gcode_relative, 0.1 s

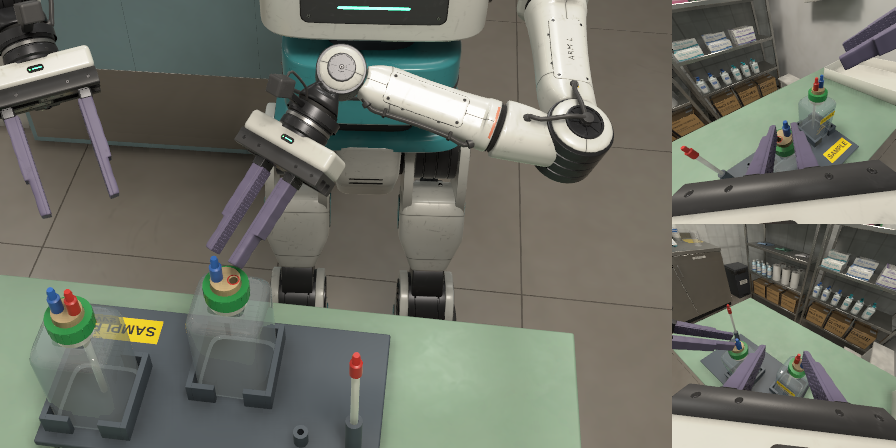R 484 -340 340, 74 36 -57, 44 -90 0, 68. L 489 -172 257, 69 -51 -52, -59 -81 0, 26. Camera 1167 -20 1088, -66 -2 -75, -3 100 0

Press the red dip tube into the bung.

T2 G91 G1 X1.7 Y12.9 Z3.6 A0.0 B0.0 C0.0 S36.0
